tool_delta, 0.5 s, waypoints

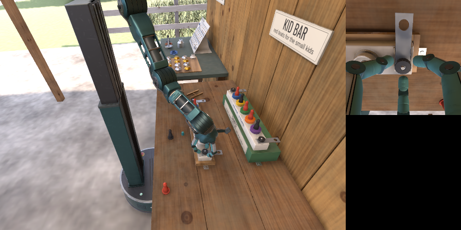R 115 674 544, 0 100 0, -45 0 -89, 37, tips 0 -27 153, 23 13 152, -23 13 152. Base. Camera 747, -3 64 77, 100 5 0

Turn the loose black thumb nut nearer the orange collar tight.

R500500499495504372501t500500500i500500499m500500500 B500500500
